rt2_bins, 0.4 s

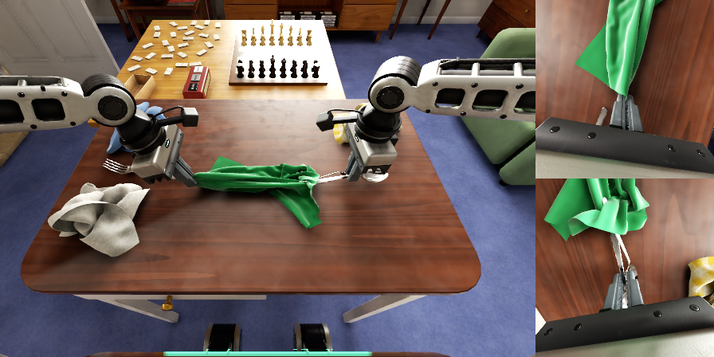R 424 -180 844, 0 1 -100, 100 9 0, 9. L 409 163 841, 0 -32 -95, -100 0 0, 2. Base. Head 0 54. Camera 113 0 1259, 58 0 -81, 0 -100 0

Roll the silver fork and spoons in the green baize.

0 129 119 128 128 128 128 255 128 128 128 128 128 128 255 128 128 128 128 128
